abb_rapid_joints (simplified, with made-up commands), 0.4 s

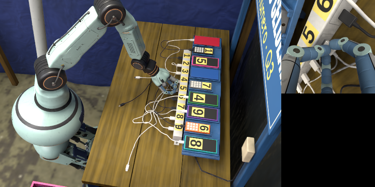R joints -12 34 123 -137 33 -17, 525 33 29, 66 -22 -72, -69 22 -69, 4, tips 0 -3 140, 13 3 144, -13 3 144. Torso joints 243. Base. Camera 222 -912 1232, 8 61 -78, 99 -15 -1
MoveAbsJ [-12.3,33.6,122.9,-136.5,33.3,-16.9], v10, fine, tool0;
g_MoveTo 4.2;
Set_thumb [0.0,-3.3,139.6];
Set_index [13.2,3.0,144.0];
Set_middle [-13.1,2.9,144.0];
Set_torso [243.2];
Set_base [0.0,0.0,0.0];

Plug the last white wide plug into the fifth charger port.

MoveAbsJ [-11.7,34.3,121.1,-136.4,32.5,-17.8], v20, fine, tool0;
g_MoveTo 0.0;
Set_thumb [0.0,-0.8,138.6];
Set_index [-8.5,-3.2,131.5];
Set_middle [8.8,-3.7,131.5];
Set_base [0.2,0.0,0.0];
